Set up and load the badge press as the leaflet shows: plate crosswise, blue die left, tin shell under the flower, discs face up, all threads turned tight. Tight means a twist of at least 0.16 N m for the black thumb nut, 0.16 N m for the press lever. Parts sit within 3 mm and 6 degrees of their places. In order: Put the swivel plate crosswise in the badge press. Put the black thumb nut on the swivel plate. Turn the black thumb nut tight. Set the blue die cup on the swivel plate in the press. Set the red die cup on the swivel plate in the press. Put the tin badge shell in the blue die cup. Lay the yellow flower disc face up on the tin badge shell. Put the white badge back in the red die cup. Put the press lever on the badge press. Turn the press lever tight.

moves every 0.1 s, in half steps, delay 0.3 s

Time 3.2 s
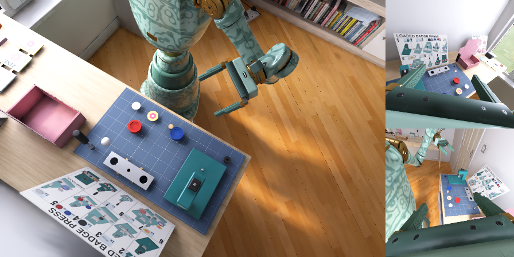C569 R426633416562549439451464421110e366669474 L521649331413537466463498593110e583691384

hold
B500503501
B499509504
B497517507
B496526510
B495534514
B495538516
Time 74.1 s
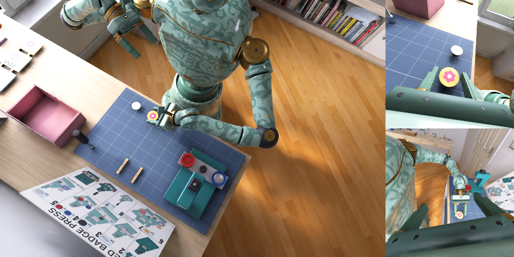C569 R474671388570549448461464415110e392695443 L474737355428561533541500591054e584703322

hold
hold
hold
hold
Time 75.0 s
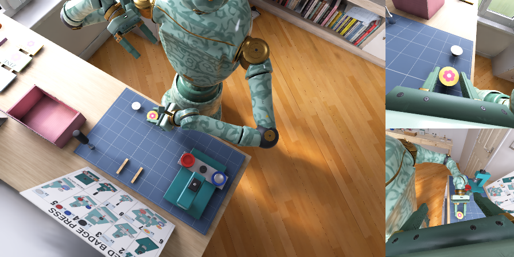C569 R474671387570549448461464415110e392695443 L474737355428561533541500591047e584703322

L555460442500480500500
L564458433500476500500
L569458430500474500500
L571458426500474500500
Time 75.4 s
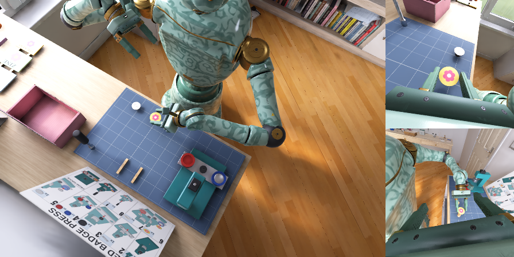C569 R474671388570549448461464415110e392696443 L479731349426561527534500594047e592700322

L571458426500474500500
L571464428500474500500
L571474426500472500500
L572490424500472498500
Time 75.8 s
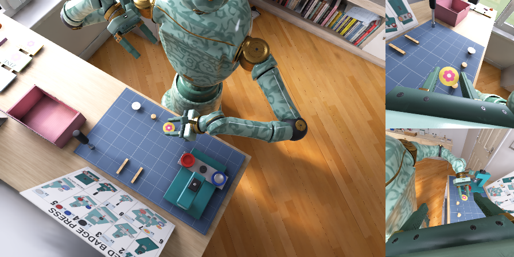C569 R474671388570549448461464415110e392696443 L494721334421561512515500599047e610693328

L574502424500474498500
L576514423500474500500
L576520423500474500500
L576522423500472500500
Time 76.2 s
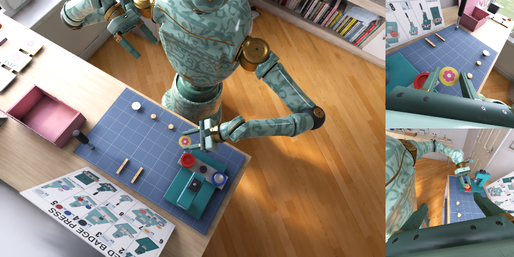C569 R474671388570549448461464415110e392696443 L508716319420561498497499600047e624688337

L576522425498472500500
L568520434498476500500
L560518441500480498500
L543512459500486498500
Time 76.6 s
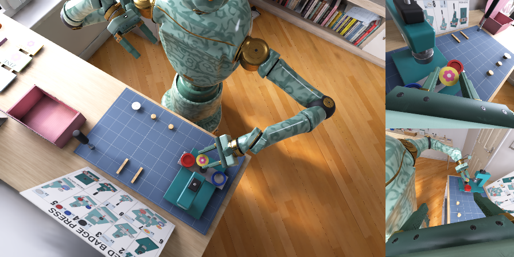C569 R474671388570549448461464415110e392696443 L527720300423561480474499596047e633686346

L525506477500490500500
L513502490
L504500497
hold
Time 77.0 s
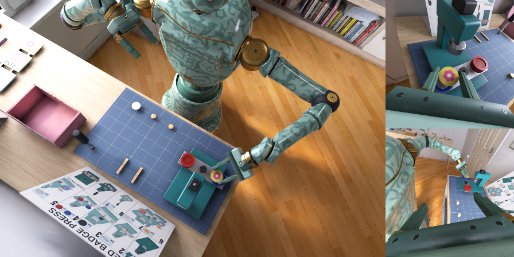C569 R474671388570549448461464415110e392695443 L539724288427561469461499592047e636684350

hold
hold
hold
hold
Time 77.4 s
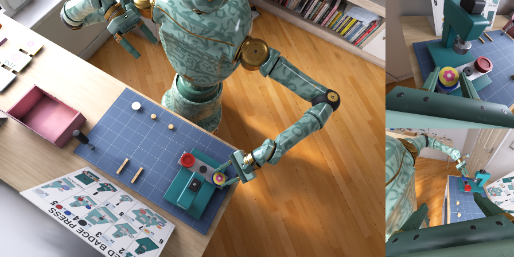C569 R474671387570549448461464415110e392695443 L542724286428561467458499591047e636684350

L502502502
L502504504
L503508504
L503512504
L502510502
L500506500
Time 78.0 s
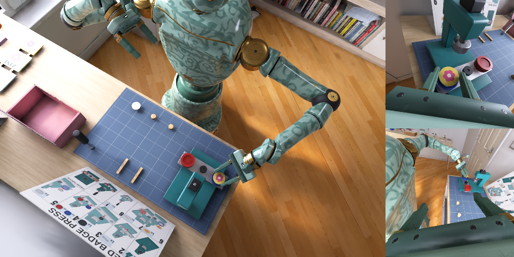C569 R474671388570549448461464415110e392695443 L542725286428561467458499591047e637684351

L500504500
hold
hold
hold
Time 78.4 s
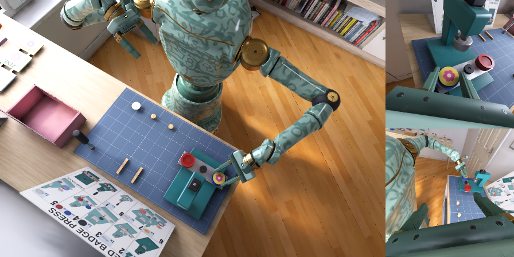C569 R474671388570549448461464415110e392695443 L542727286428561467458499591047e637684351

hold
hold
hold
hold
L502498500
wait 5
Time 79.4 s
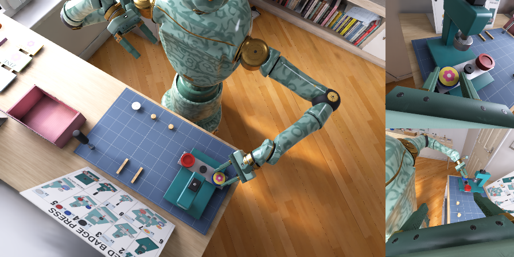C569 R474671388570549448461464415110e392695443 L542727286428561467458499591047e637684351

L500498502500500500509
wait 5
L502496502
L501490508
L492484519500504500500
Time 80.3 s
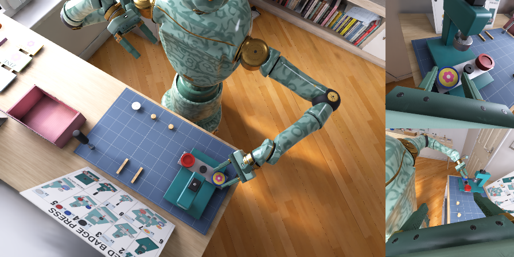C569 R474671388570549448461464415110e392695443 L542727286428561467458499591056e637684351

L478480530498508500497
L459478543498512500500
L441476557500516500500
L432478566502518500500
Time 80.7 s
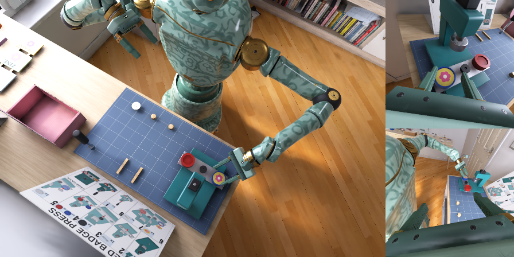C569 R474671388570549448461464415110e392695443 L541725289427561468460499591056e637683351

L427478568500518500497e474504467
L425478570500518500500e464504461
L425478570500518500500e461510459
L425482570500518500500
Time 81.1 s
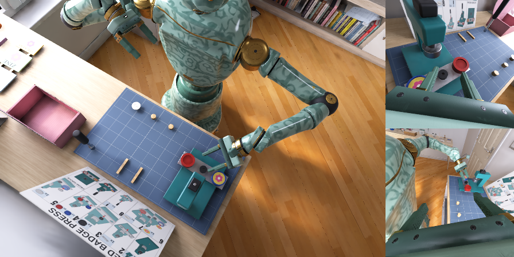C569 R474671388570549448461464415110e392695443 L528720302424561477471499596050e635685348

L425480570500520500497
L425486570500520500496
L427496568500518502500
L427510568500518502503
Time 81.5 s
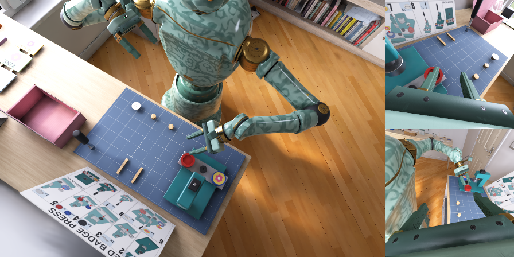C569 R474671387570549448461464415110e392695443 L511716317422561487484500599047e626687339

L427520568502518500500
L427526568502518500500
L430530566500518500500e419520472
L432530566498518500500
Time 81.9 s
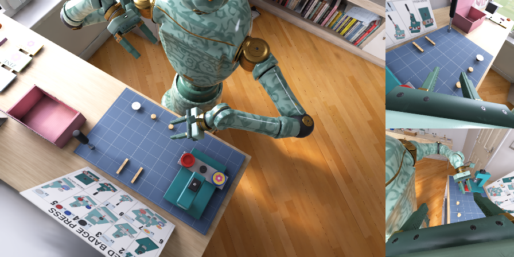C569 R474671388570549448461464415110e392695443 L494716332421561499498500600049e612690329

L429530568500518500500
L430532564500518500500
L432530564500518502500
L440526559500516502500
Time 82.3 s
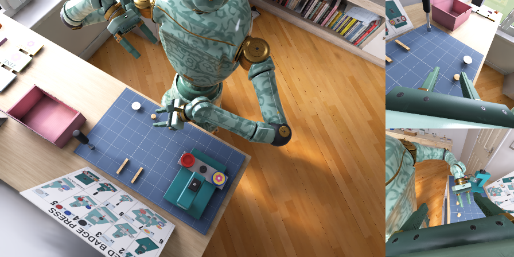C569 R474671387570549448461464415110e392695443 L480722345422561508511500599049e593696322

L452520547500512500500
L466516532500508500500e457506503
L479510520500506502500
L493502509
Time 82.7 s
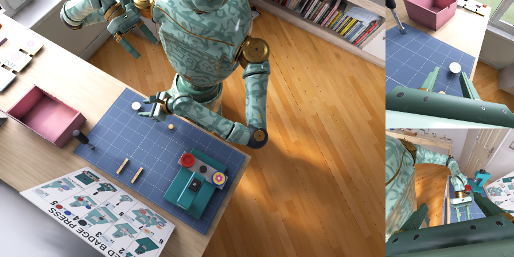C569 R474671388570549448461464415110e392695443 L463729360424561520525500597049e574702321

L500500502
hold
hold
hold
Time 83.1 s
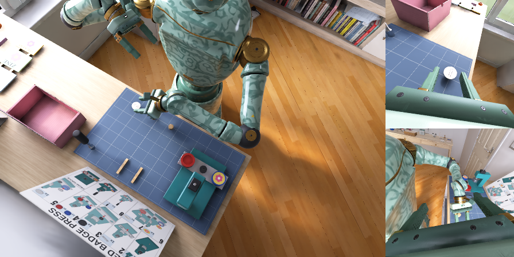C569 R474671388570549448461464415110e392695443 L459731363424561523529500596049e567703321

L496502503
L491506507
L487512510
L482516512
L485516508500500500500
L489516507
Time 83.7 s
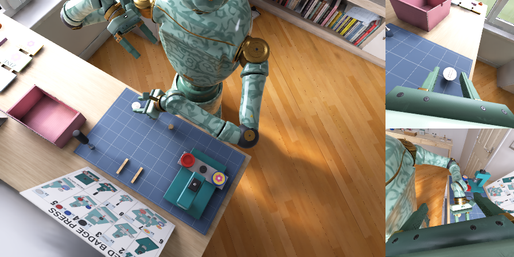C569 R474671388570549448461464415110e392695443 L458732364424561523529500596049e566704322

L496512503
L500506502
L500502502
hold
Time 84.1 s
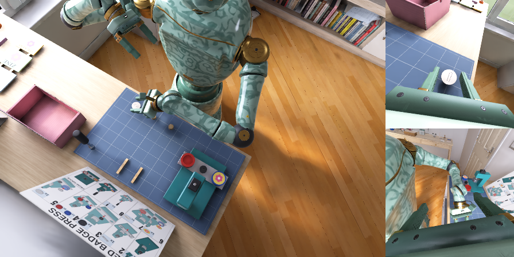C569 R474671388570549448461464415110e392695443 L455736366424561523529500596049e562706323

hold
L502500500500500500497
hold
L500498500500500500497
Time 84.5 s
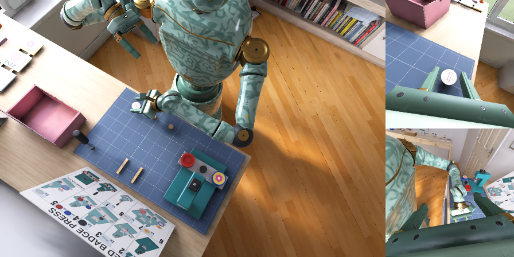C569 R474671388570549448461464415110e392695443 L455737366424561523529500596049e562707323

L500498502
L500498502500500500497
hold
L502500500500500500497
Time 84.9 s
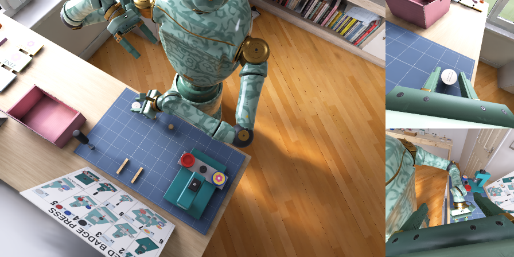C569 R474671388570549448461464415110e392695443 L455737366424561523529500596043e562707323

hold
L500500500500500500497
hold
hold
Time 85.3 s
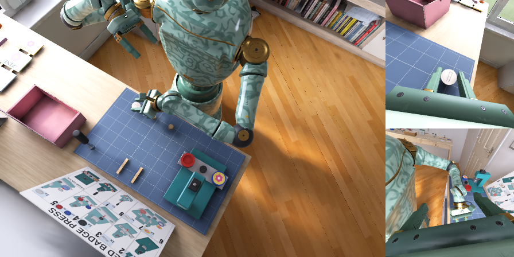C569 R474671388570549448461464415110e392695443 L455737366424561523529500596038e562707323

hold
L502494500
L504488498
L512476487500498500500
L523466475500494500500
L539460458500490500500
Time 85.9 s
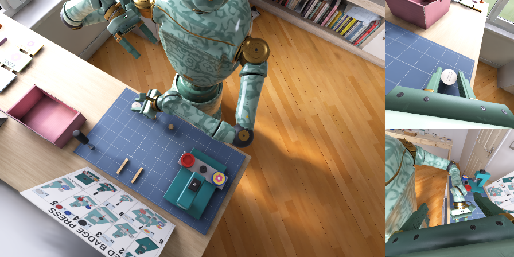C569 R474671387570549448461464415110e392695443 L455736366424561523529500596037e562707323

L553456444500488500500
L560452433500484500500
L565452429500482500500e581460496
L565454427500484500500
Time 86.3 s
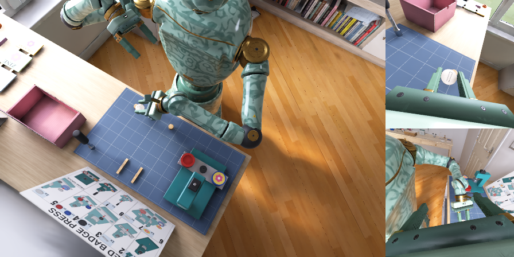C569 R474671388570549448461464415110e392695443 L460730360423561519524500597037e569703321

L567458426500484500500
L569472426500482498500
L568486424500482498500
L570502422498482500500
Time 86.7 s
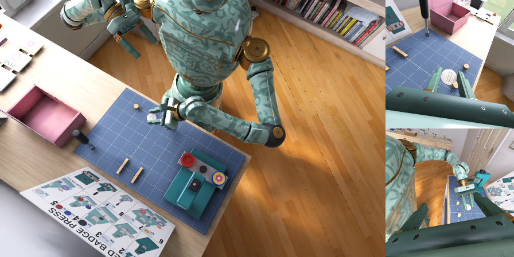C569 R474671388570549448461464415110e392696443 L474719345421561510512500599037e587695320

L572516422498484500500
L572522422500484500500
L572524420500482500500
L567522430500484500500e552488533
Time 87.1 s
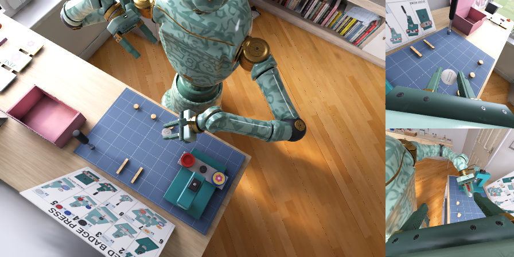C569 R474671388570549448461464415110e392696443 L491717326421561497497500600037e605692326

L555520442500486500500
L539512458498490500500
L523508475498494498500
L512504487
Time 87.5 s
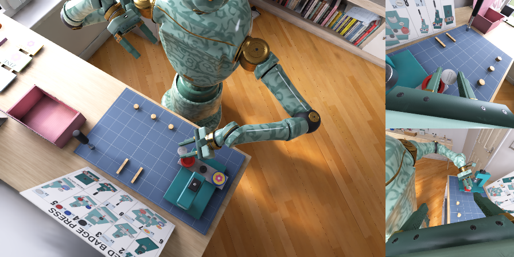C569 R474671387570549448461464415110e392696443 L507722310422561488485500599037e619691333

hold
hold
hold
hold
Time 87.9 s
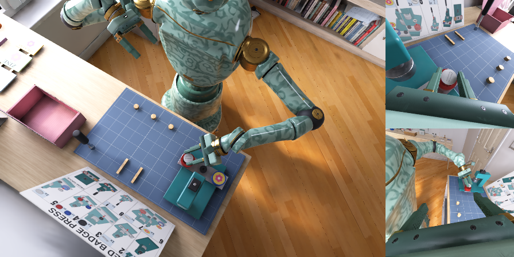C569 R474671387570549448461464415110e392695443 L511724304423562485481500598037e622690336

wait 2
L500500500
L498502500
L498508500
L500510498
L500510498
L500510500
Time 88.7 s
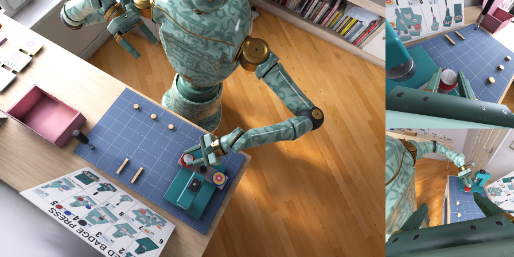C569 R474671388570549448461464415110e392695443 L511724304423562485481500598037e622690336

hold
L502502502
L502502502
L500500500
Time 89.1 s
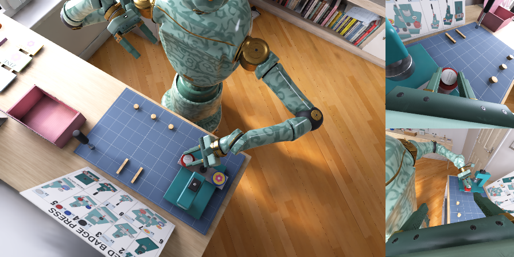C569 R474671387570549448461464415110e392695443 L511727304423562485481500598037e622691336

hold
hold
hold
hold
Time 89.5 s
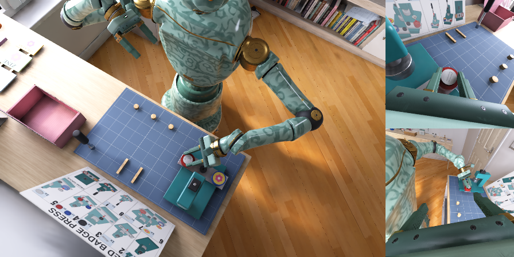C569 R474671388570549448461464415110e392695443 L511727304423562485481500598037e622691336

hold
hold
L502500500
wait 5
L502498502500500502510
hold
hold
hold
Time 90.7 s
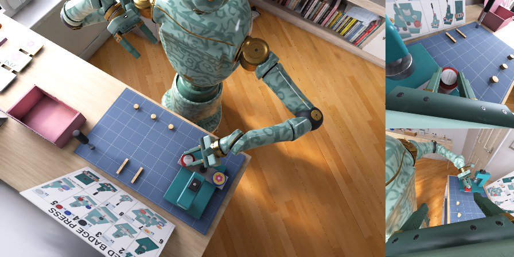C569 R474671387570549448461464415110e392695443 L511727304423562485481500598037e622691336

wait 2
L500496502
L500492502
L487492507
L471494511500500500497
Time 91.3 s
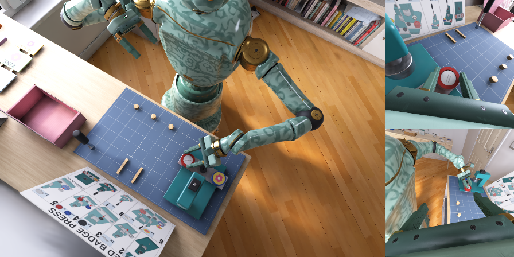C569 R474671387570549448461464415110e392695443 L511727304422561485481500598047e623691336

L448498516500500502500
L429502520500500502497
L415510522500500502497
L407512521500498504497
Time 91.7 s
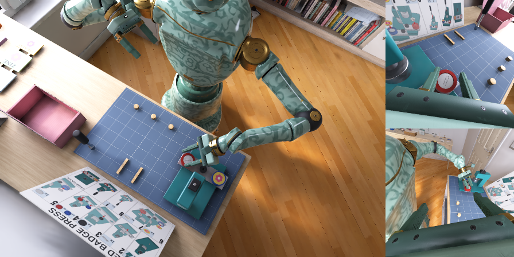C569 R474671388570549448461464415110e392695443 L508726305422561485481500598045e620692335

L405514523500498504497e415524468
L405514523500500504497
L405512523500500504500
L405512523500500504500
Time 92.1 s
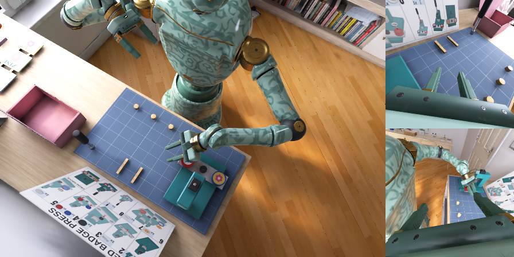C569 R474671387570549448461464415110e392695443 L490728309421559485481500598039e605697327

L407512523
L405514523500498504500
L405514521500498504500
L405514521500500504500e408514511
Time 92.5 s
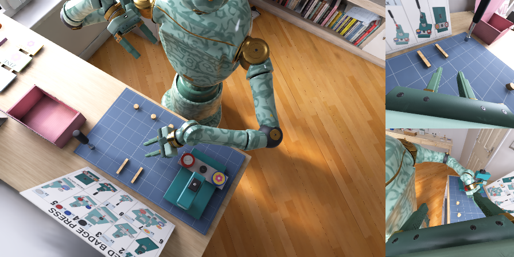C569 R474671387570549448461464415110e392695443 L471730314420558485481499598036e585703322

L405512517500500504500
L408508509498498504500
L419504502
L432502498500500504500
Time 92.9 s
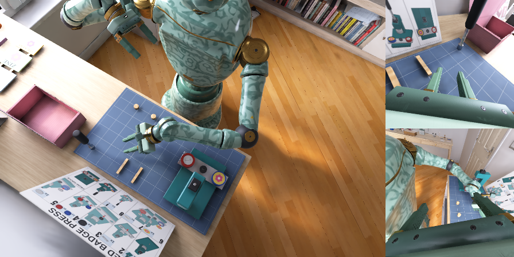C569 R474671387570549448461464415110e392695443 L449734318418556485481499598036e564707323

L454500494
L474500495
L488498497
hold
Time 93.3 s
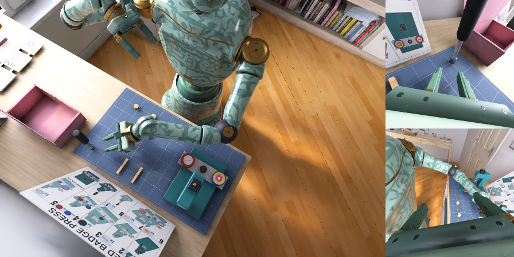C569 R474671388570549448461464415110e392695443 L428735320417554484481499598036e546708328

hold
hold
hold
L496502500
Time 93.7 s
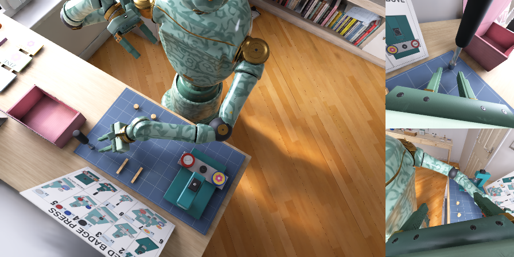C569 R474671388570549448461464415110e392695443 L424735319417553484481500598036e543708329

L490504501
L480508502
L472512501
L470512498
L472510499
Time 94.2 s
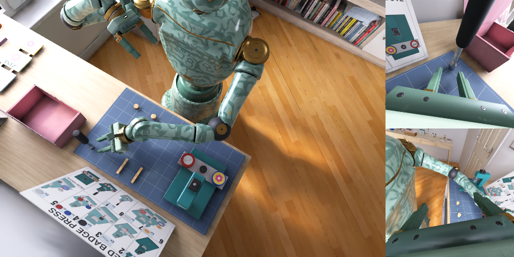C569 R474671387570549448461464415110e392695443 L423736319417553484481499598036e542708330

L476506499
L482504500498498500500
L488500499
L492500499500500500500
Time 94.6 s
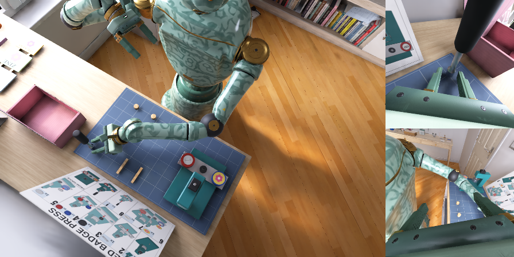C569 R474671387570549448461464415110e392695443 L416739318417553484481500598036e535708333

hold
hold
hold
L500498500500500500464
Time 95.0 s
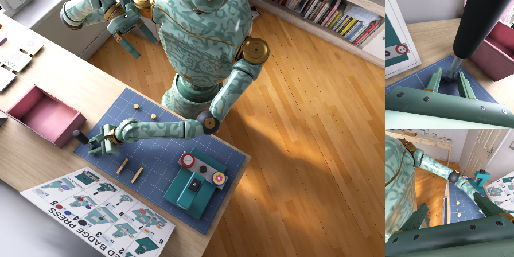C569 R474671388570549448461464415110e392695443 L413739318417553483480500598036e531708336

hold
hold
L502500500
hold
hold
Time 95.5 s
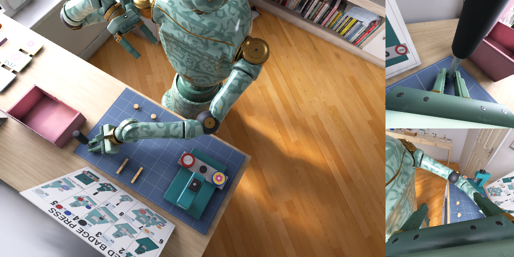C569 R474671388570549448461464415110e392695443 L413739318417553483480500598020e531708336

L502494500
L502488500
L502478500
L504468500
L517460496500498500500
L533456490500494500500
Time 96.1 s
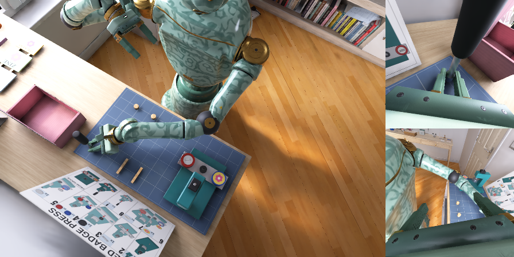C569 R474671387570549448461464415110e392696443 L413739318417553483480500598020e531707335

L552454484500492500500
L569458478500490500500
L584458476500488500500
L592458473500486500500e581480463
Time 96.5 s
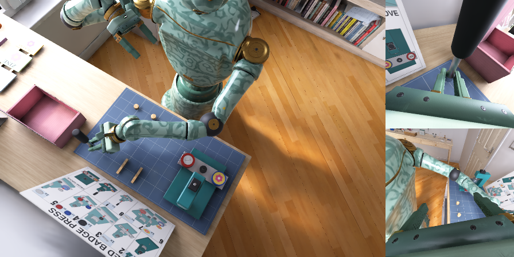C569 R474671387570549448461464415110e392695443 L417731316417553481478500598020e535704332

L594458471500484500500e582476470
L594460471500484498500e580478475
L594460471500484498500e579476481
L594460471500486500500e580476486
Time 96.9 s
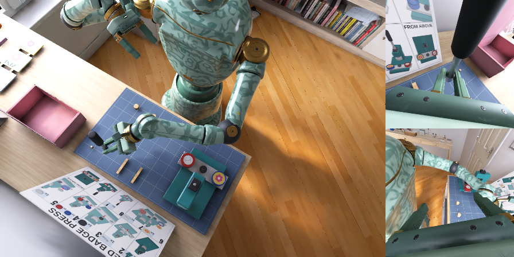C569 R474671387570549448461464415110e392696443 L432723312419553474470500595020e551701324

L596458471500486500500e582476492
L594460471500484498500e579474495
L592460471500484498500e576474501
L594462473500484498500e578476505
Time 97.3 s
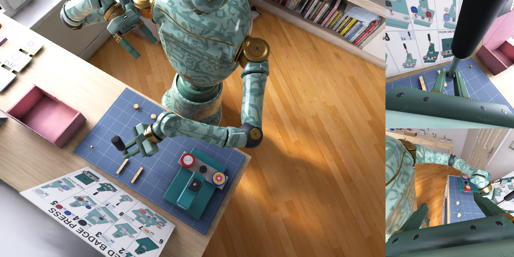C569 R474671387570549448461464415110e392696443 L456713304423552464457500590020e569696320

L596458471500484500500e579474512
L596460471500486500500e578476518
L594460471500486500500e574476521
L594460473500484500500
